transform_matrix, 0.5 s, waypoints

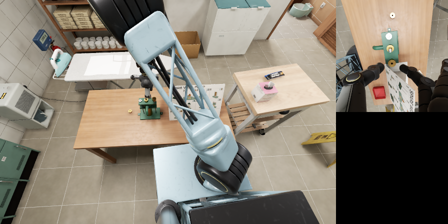R 611 227 1104, 1 0 -100, 97 -25 1, 40, tips 0 -33 176, 30 125 157, 0 31 178, -30 124 157. Base. Camera 5 193 1880, 49 -7 -87, -15 -99 0
matrix: 0.252 0.968 0.010 0.611 0.968 -0.252 0.003 0.227 0.006 0.009 -1.000 1.104; gripper: 0.040; thumb: 0.000 -0.033 0.176; index: 0.030 0.125 0.157; middle: 0.000 0.031 0.178; ring: -0.030 0.124 0.157
base: 0.000 0.000 0.000

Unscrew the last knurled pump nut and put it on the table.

matrix: 0.259 0.966 0.004 0.607 0.966 -0.259 -0.002 0.207 -0.001 0.005 -1.000 1.064; middle: 0.000 0.030 0.178
